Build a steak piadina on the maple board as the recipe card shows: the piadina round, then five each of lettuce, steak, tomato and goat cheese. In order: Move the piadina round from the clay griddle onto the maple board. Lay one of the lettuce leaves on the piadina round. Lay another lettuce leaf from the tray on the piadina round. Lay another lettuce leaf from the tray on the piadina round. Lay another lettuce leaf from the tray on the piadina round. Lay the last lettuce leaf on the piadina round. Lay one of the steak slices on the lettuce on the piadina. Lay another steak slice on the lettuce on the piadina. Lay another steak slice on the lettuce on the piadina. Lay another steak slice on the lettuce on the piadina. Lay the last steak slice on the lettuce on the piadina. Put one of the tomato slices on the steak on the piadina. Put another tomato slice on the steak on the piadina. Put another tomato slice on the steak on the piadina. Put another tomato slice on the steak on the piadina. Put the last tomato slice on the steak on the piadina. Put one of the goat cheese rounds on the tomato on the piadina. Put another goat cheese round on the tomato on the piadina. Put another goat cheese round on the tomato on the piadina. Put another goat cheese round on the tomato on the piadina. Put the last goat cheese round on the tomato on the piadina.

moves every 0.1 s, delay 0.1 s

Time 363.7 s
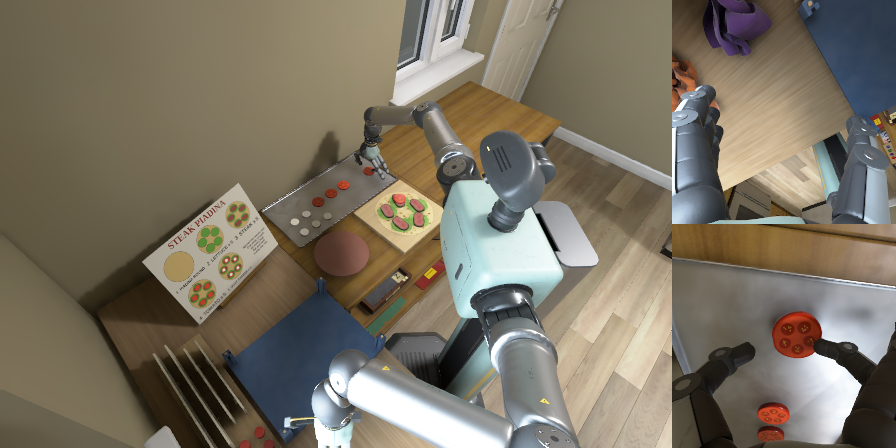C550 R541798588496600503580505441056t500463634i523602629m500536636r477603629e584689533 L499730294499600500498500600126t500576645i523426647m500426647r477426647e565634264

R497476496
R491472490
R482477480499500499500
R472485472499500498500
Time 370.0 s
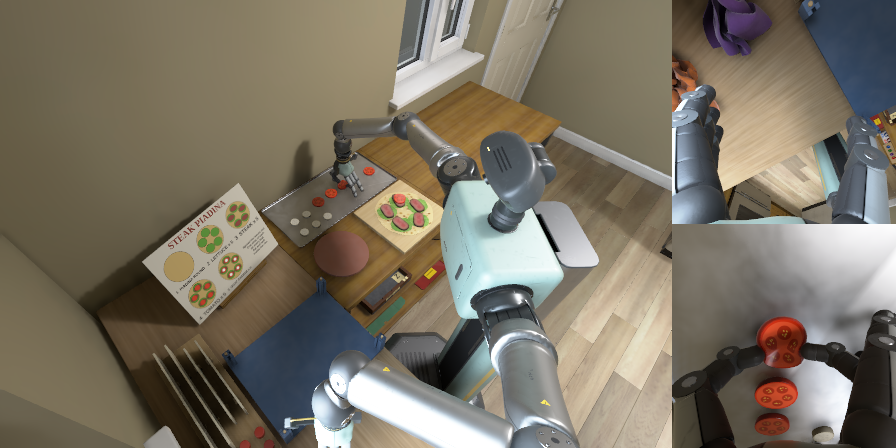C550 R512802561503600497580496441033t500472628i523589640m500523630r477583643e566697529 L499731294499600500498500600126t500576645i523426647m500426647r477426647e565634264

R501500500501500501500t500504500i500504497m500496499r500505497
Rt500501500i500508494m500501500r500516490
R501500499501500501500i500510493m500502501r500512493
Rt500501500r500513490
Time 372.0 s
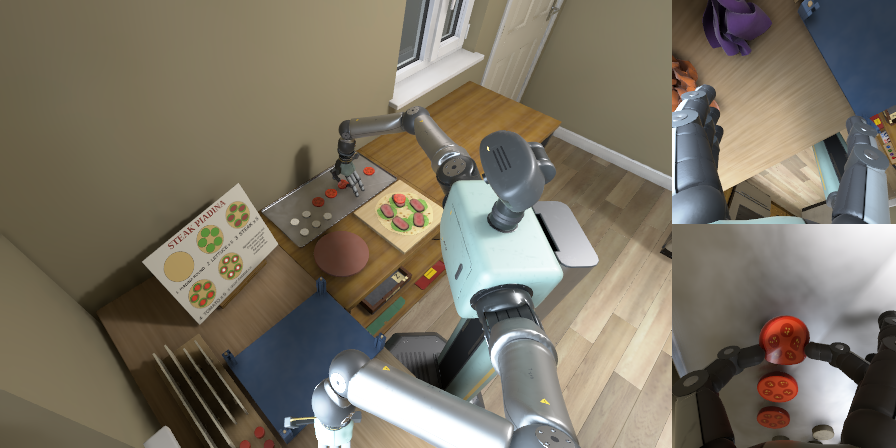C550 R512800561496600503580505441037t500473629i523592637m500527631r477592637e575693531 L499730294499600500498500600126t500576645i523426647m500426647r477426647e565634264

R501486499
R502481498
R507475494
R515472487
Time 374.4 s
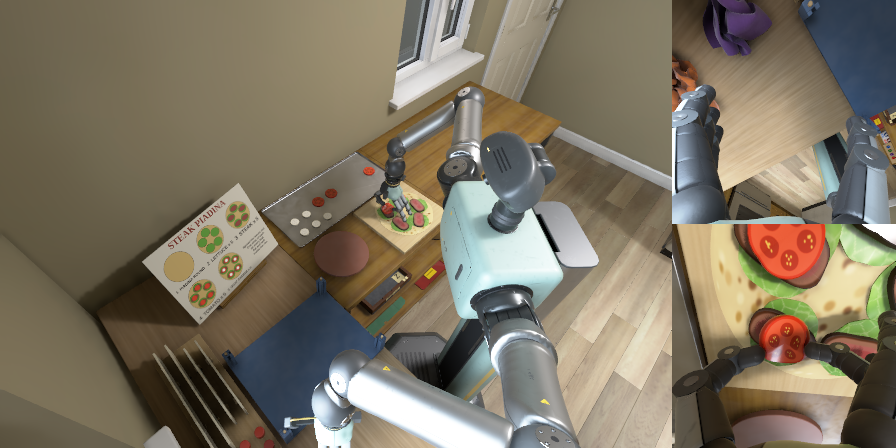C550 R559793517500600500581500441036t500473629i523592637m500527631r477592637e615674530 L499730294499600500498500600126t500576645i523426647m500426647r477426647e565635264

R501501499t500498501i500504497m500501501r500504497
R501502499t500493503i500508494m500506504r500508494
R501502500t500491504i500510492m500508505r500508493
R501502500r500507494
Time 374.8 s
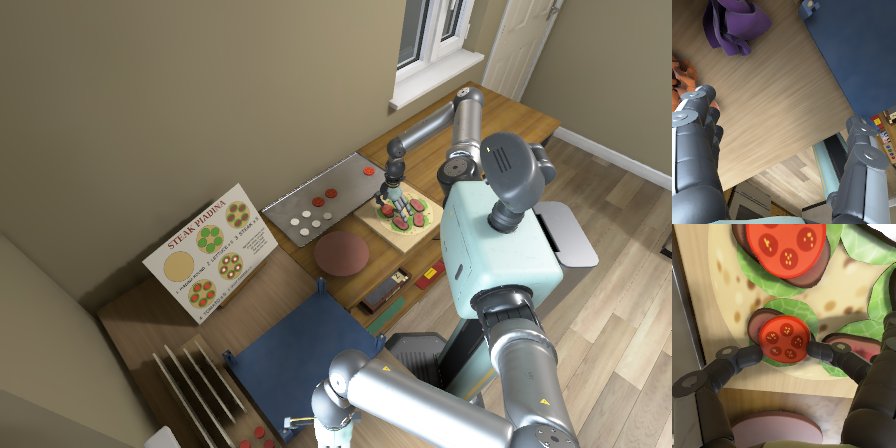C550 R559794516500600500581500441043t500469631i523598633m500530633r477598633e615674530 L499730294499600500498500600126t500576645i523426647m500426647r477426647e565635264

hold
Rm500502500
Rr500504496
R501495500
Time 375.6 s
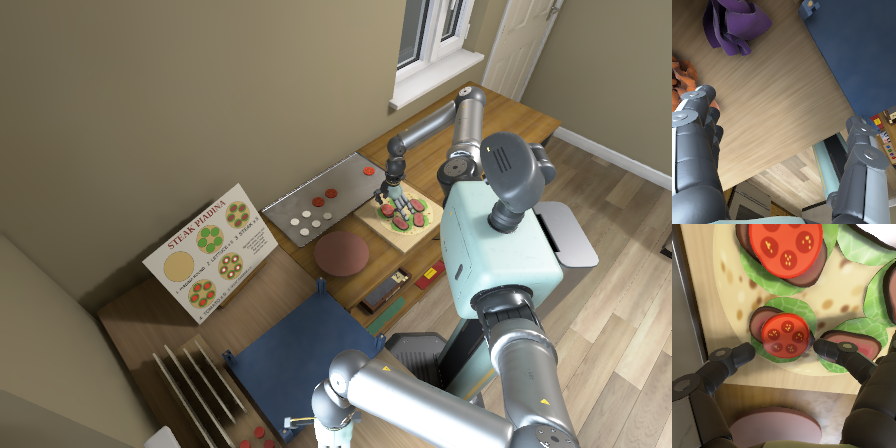C550 R559791516500600500581500441056t500462634i523603629m500536636r477600632e616673529 L499730294499600500498500600126t500576645i523426647m500426647r477426647e565635264

R501497500
hold
hold
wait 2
R496493502
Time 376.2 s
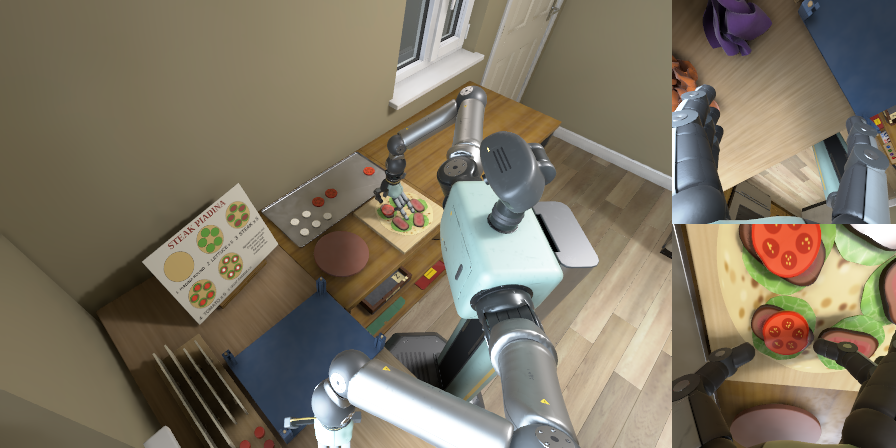C550 R559790517500600500581500441056t500462634i523603629m500536636r477599632e617673529 L499730294499600500498500600126t500576645i523426647m500426647r477426647e565635264

R490488505
R479490511500499500500
R467494517500498500500
R458497521500498500500
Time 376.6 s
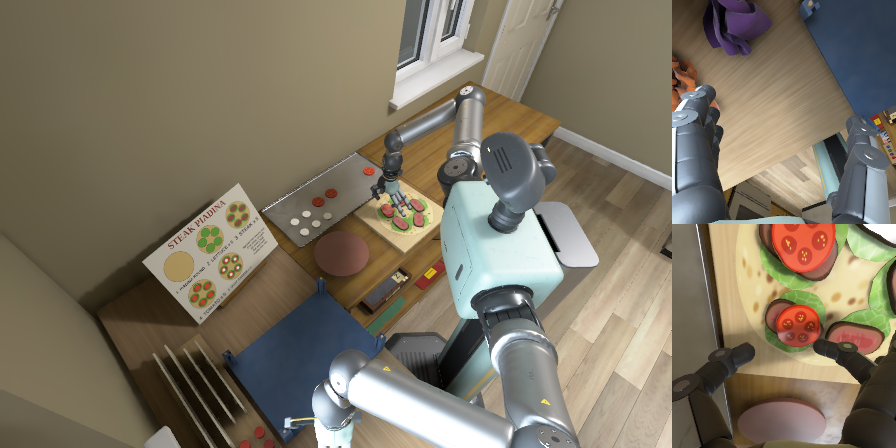C550 R554786519500600500581500441056t500462634i523603629m500536636r477599632e615674530 L499730294499600500498500600126t500576645i523426647m500426647r477426647e565635264

R453498524500498500500
R451499525500497500500
R452499524501497500500
R452498524501498500500
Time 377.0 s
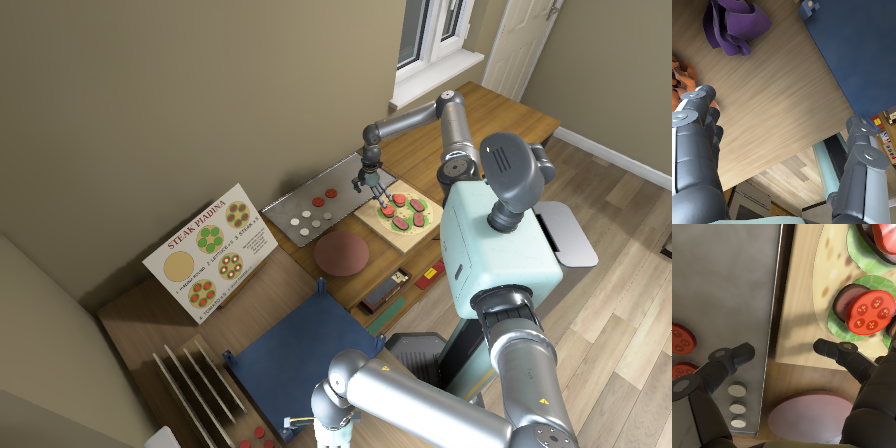C550 R534786530500600499583499444056t500462634i523603629m500536636r477599632e599680533 L499731294499600500498500600126t500576645i523426647m500426647r477426647e565635264

R453498524501498501500
R452500524500498501500
R453504524500498500500e451518491
R461514520501498500500e452515489
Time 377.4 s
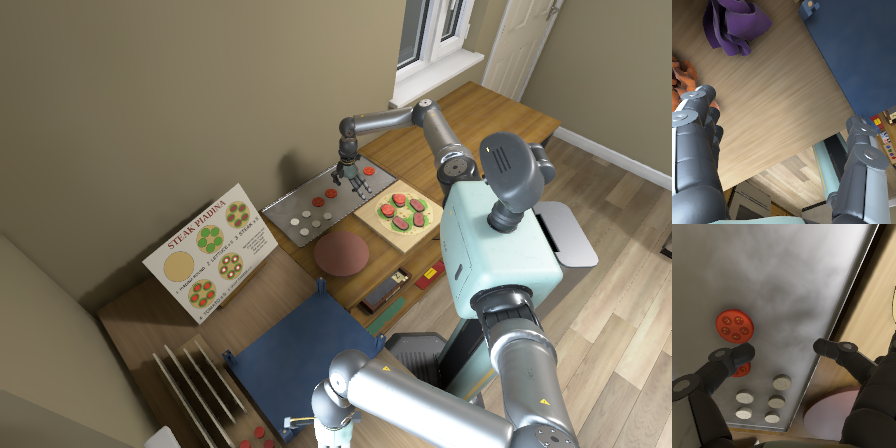C550 R512786541500600499585500447056t500462634i523603629m500536636r477599632e580689533 L499730294499600500498500600126t500576645i523426647m500426647r477426647e565635264

R470523515
R484526508502499501500
R496524503
R501513501
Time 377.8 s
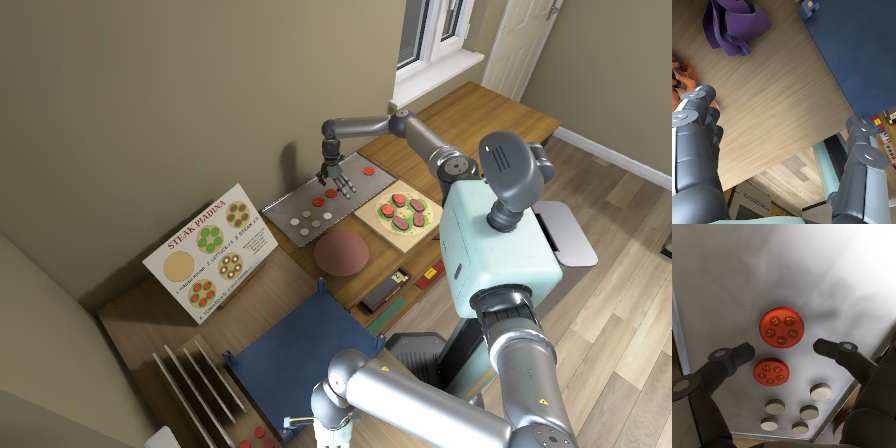C550 R498795548500600499586499449056t500462634i523603629m500536636r477599632e563695528 L499731294499600500498500600126t500576645i523426647m500426647r477426647e565634264

R502503500
R501499499500500500500
R501499499
hold
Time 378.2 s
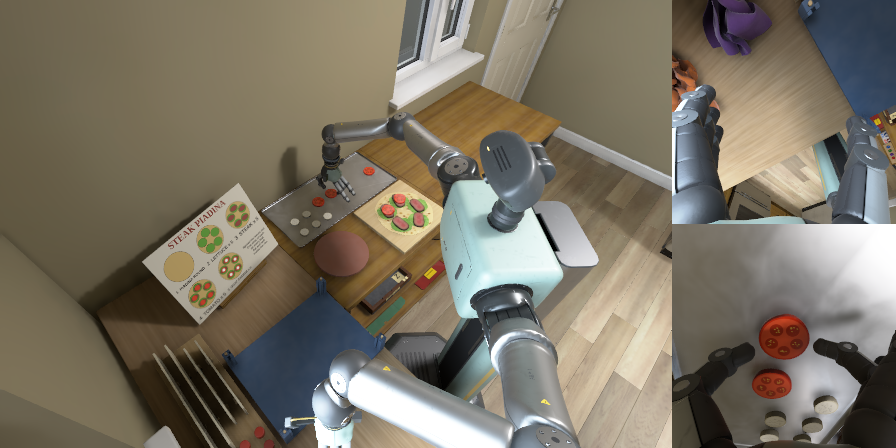C550 R498799548500600500586500449056t500462634i523603629m500536636r477599632e562697527 L499730294499600500498500600126t500576645i523426647m500426647r477426647e565634264

R501500499
R501506499
R500512498
R500512498
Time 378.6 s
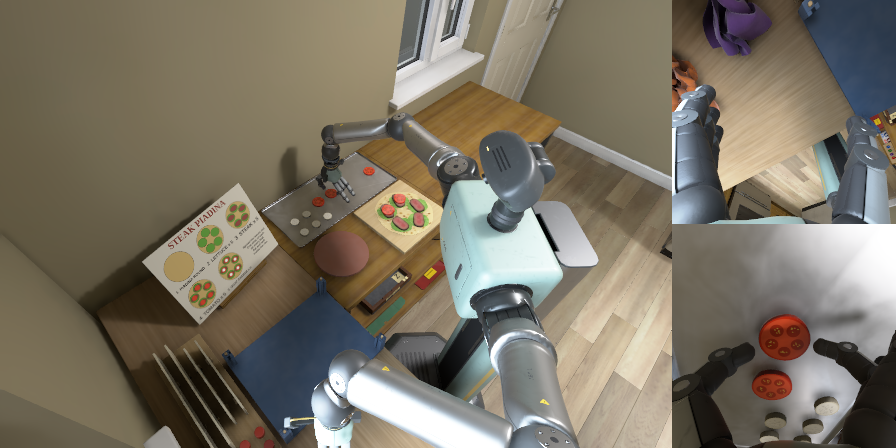C550 R498800548500600500586500449056t500462634i523603629m500536636r477599632e562698527 L499730294499600500498500600126t500576645i523426647m500426647r477426647e565634264

R501509498
R501506499
Rt500500501
Rt500500502m500500502
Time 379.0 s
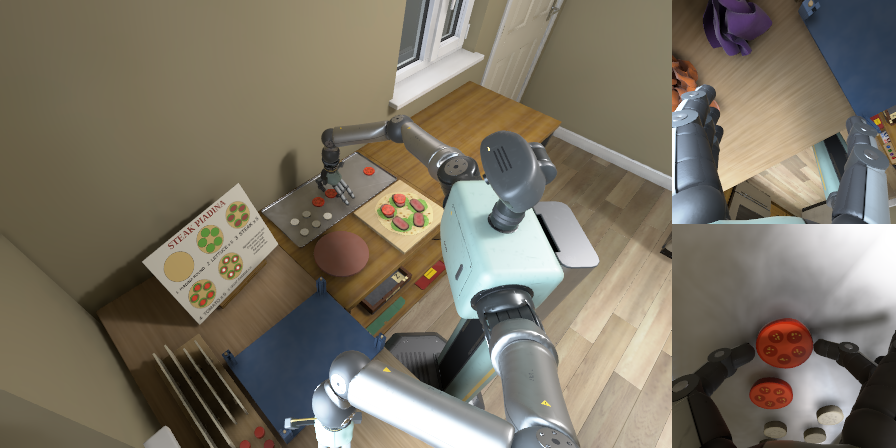C550 R498803548500600500586500449056t500462633i523603629m500536635r477599632e560699526 L499731294499600500498500600126t500576645i523426647m500426647r477426647e565634264

hold
Rt500502499m500497498
R501507499t500505496m500494496
R502508499
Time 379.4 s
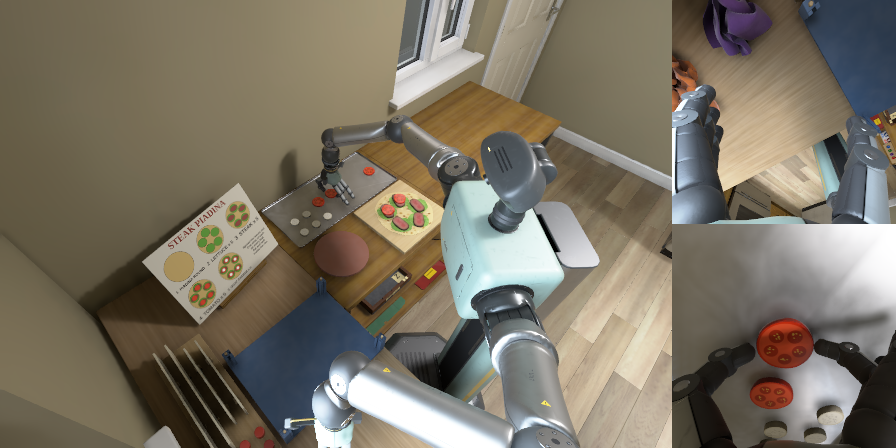C550 R497803548500600500586501449056t500463633i523603629m500536635r477599632e560699526 L499731294499600500498500600126t500576645i523426647m500426647r477426647e565634264

R503508498t500504498m500494498
R503507499m500494500
R502508499499500498500t500503500r500503497
Rt500499503m500500501
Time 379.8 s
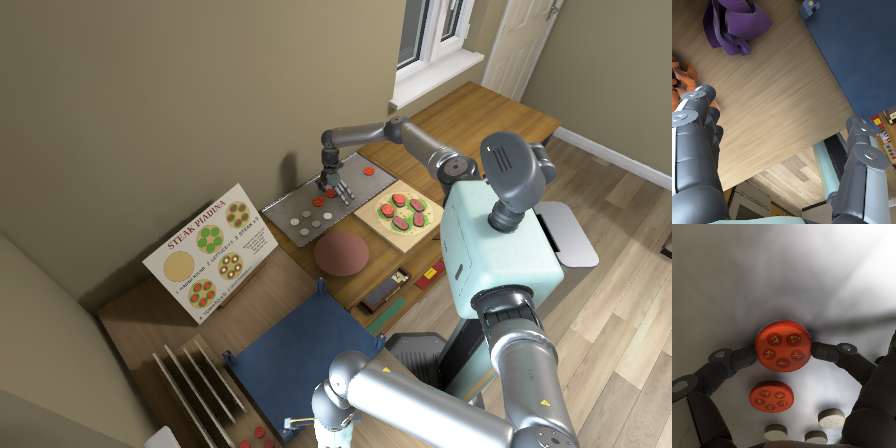C550 R497804548500600500586500449049t500466628i523603629m500532630r477600632e560700526 L499731294499600500498500600126t500576645i523426647m500426647r477426647e565634264

Rt500502503i500499501m500496500r500502498
Rt500505502i500495504m500492499r500499500
R502505499500500499500t500506501i500494505m500489498r500496503
R502503499i500494505r500493505
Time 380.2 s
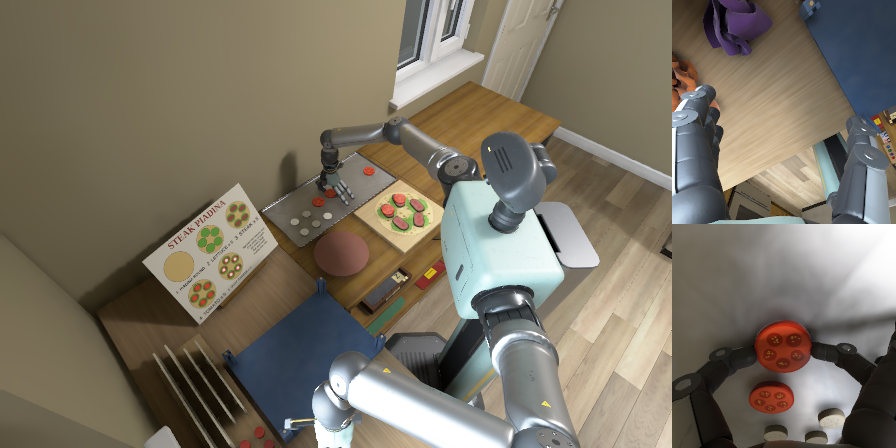C550 R497804548501600499586499449048t500466628i523601630m500532630r477599632e558700525 L499731294499600500498500600126t500576645i523426647m500426647r477426647e565634264

R502501500499499498500t500506499i500494505m500490497r500493506
R502499500t500506498i500494505r500493505
R501498500t500507498i500493505
R501496500t500508498i500493504m500490497r500495504
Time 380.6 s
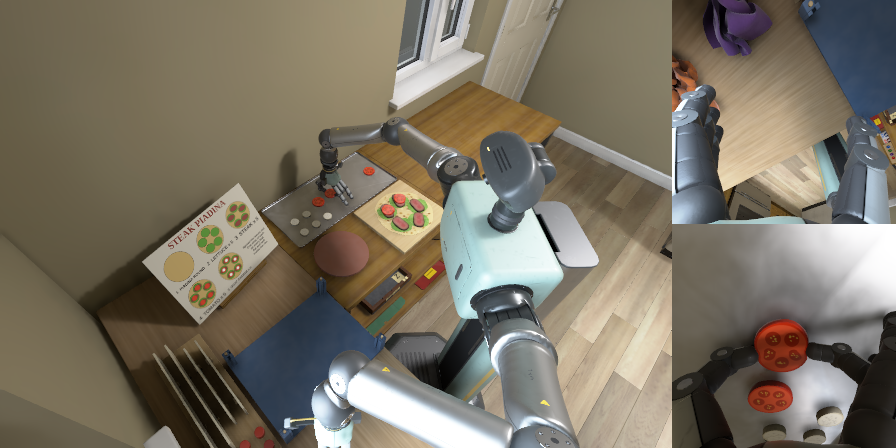C550 R497804548503600498587496450043t500467629i523595635m500528629r477594636e557700525 L499731294499600500498500600126t500576645i523426647m500426647r477426647e565634264

Ri500493504r500493504
R502498499i500493504r500493504
Rt500507499i500493504r500495503
R501500500i500493504m500491498r500494503
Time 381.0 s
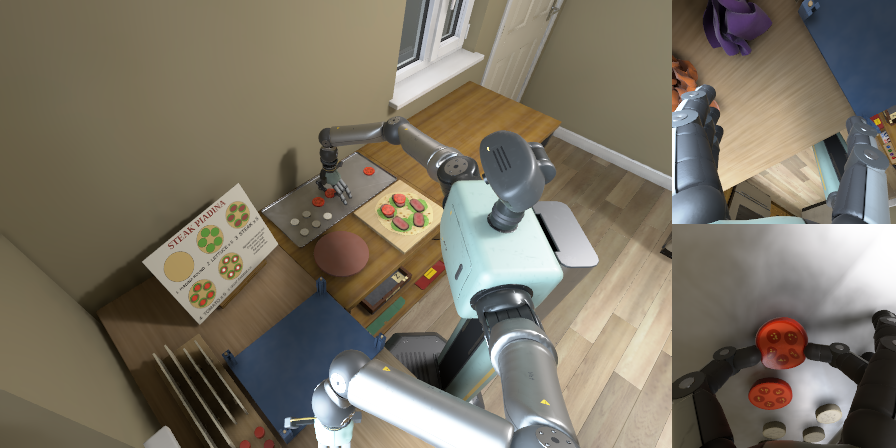C550 R498803548503600498587497450039t500469628i523588640m500526629r477588640e558700525 L499730294499600500498500600126t500576645i523426647m500426647r477426647e565634264

Ri500493504r500494503
Ri500493504
Ri500494503r500494503
Rt500505499i500495502m500494499
Ri500496502
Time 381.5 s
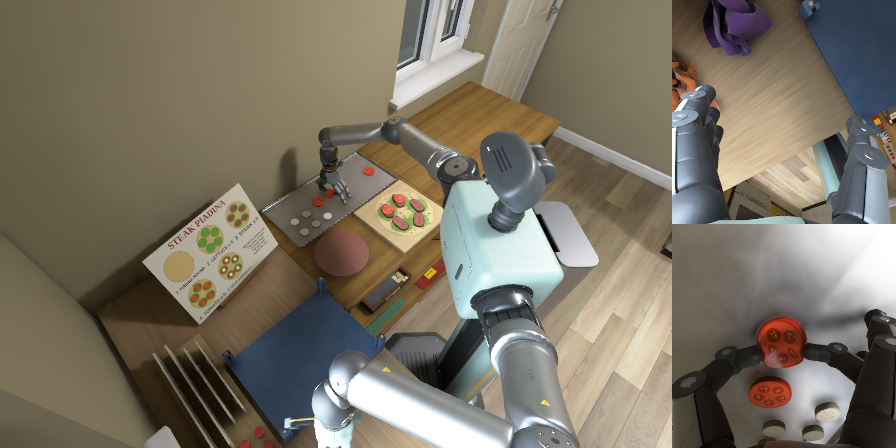C550 R498802548503600498587496450036t500471629i523583643m500524629r477584642e557700525 L499730294499600500498500600126t500576645i523426647m500426647r477426647e565634264

Rt500507498i500496502m500491497
Ri500495502
Rr500495502
Rm500491497
hold
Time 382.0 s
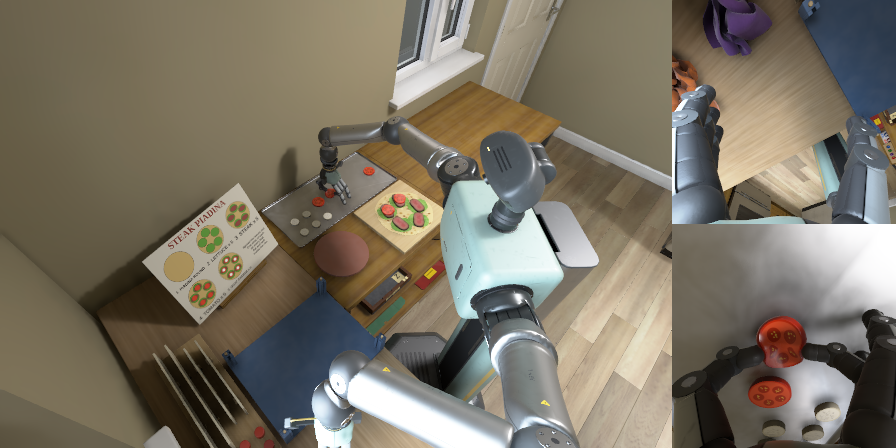C550 R498802548504600498587496450033t500472628i523581643m500523629r477581643e557700525 L499731294499600500498500600126t500576645i523426647m500426647r477426647e565634264

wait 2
Rt500506499
hold
Rm500491498
Rt500506498
hold
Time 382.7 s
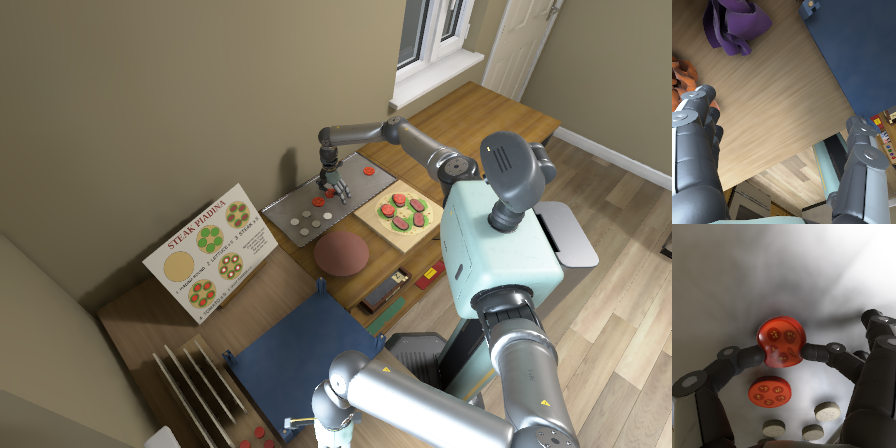C550 R498802548504600498587496450032t500473628i523581643m500523629r477581643e557700525 L499731294499600500498500600126t500576645i523426647m500426647r477426647e565634264

Rt500506498i500497502
R501502500t500505499i500502499m500494498r500502499
R501501500501501502500t500502500i500510495m500499500r500508496
Rt500500501i500519488m500502501r500514492
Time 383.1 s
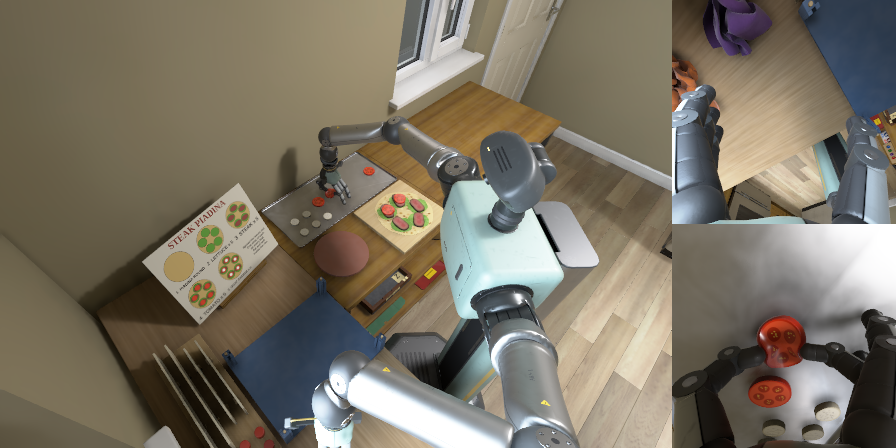C550 R498802548503600498587496450031t500473628i523581643m500522630r477581643e557699525 L499731294499600500498500600126t500576645i523426647m500426647r477426647e565634264

R501500500501500501500i500512492m500502501
Ri500511491r500513490
Ri500507494r500510492
R502499499500500501500m500496499
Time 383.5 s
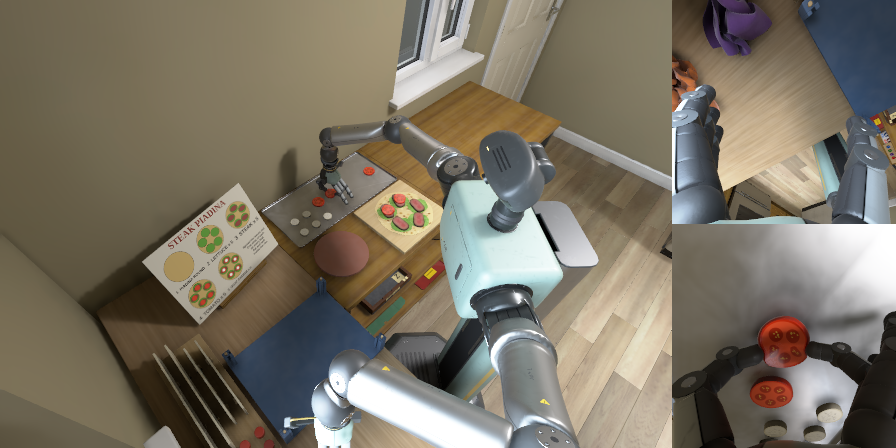C550 R497802548502600499586498450039t500471629i523597634m500528631r477596635e559699526 L499730294499600500498500600126t500576645i523426647m500426647r477426647e565634264

Rt500504499i500502499m500496498r500502498
Ri500496503r500496503
Ri500494505r500494505
R501499499i500494505r500495504
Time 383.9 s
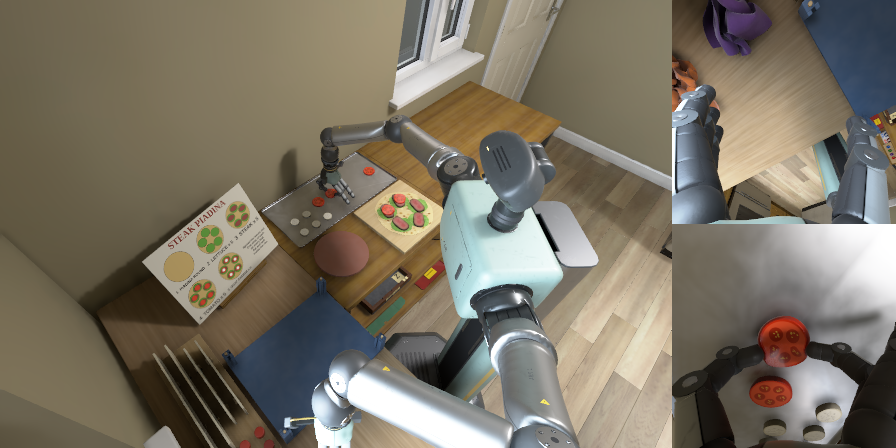C550 R498802548501600499586499450039t500472629i523601630m500528631r477601631e560699526 L499730294499600500498500600126t500576645i523426647m500426647r477426647e565634264

R501498499501500501500i500495504r500495504
R501497499502500502500i500495503r500496503
R502497499501500502500i500497502r500496503
R501498500501500502500i500498501
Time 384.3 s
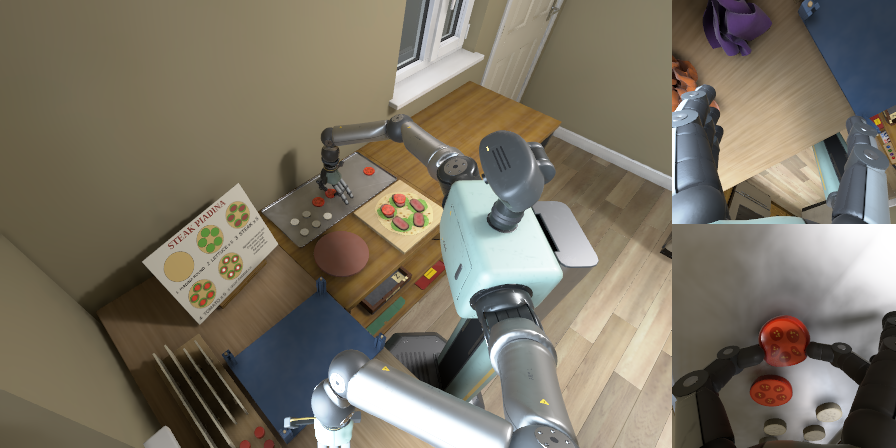C550 R498802548500600501586500450038t500472629i523594636m500528631r477595635e561698527 L499730294499600500498500600126t500576645i523426647m500426647r477426647e565634264

R500498499501500503500
R501497499502500503500
R502496499
R501496499
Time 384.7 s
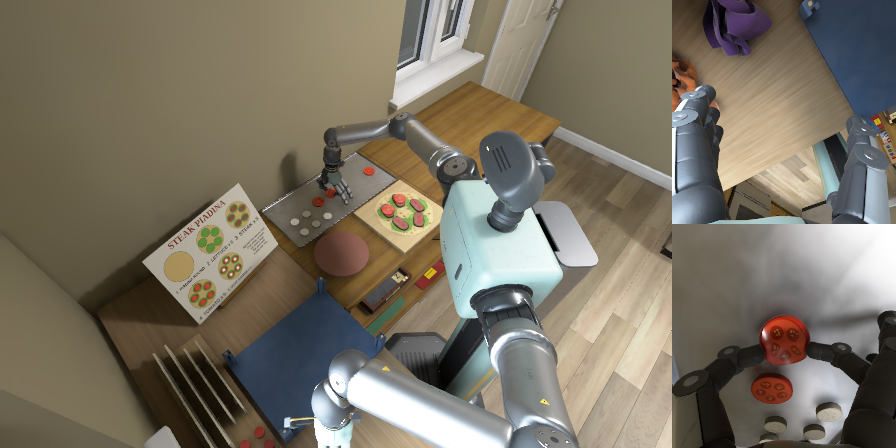C550 R498801548496600503586504450038t500473629i523592637m500528631r477592637e565697528 L499730294499600500498500600126t500576645i523426647m500426647r477426647e565634264

R501494500500500501500
R501492500
R501490499
R501486498
